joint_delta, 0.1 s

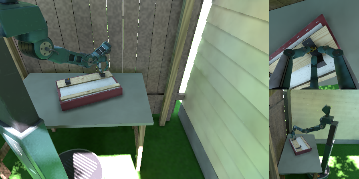R joints -4 51 48 38 -88 106, 641 105 128, 0 0 -100, -18 -98 0, 27, tips 0 -22 152, 18 11 152, -19 11 153. Torso joints 689. Base. Camera -319 -678 819, 73 35 -59, 46 -89 5

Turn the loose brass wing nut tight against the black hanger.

R499567362514438281501t500501499i500500500m500500500 B500500500
